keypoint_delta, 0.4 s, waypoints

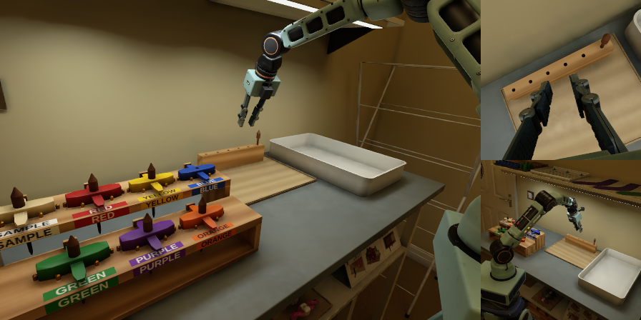R 39 202 926, -22 88 42, 89 0 45, 32. Base. Camera 409, 3 36 93, 100 -7 0

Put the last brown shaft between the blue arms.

R559534615501496511504497506
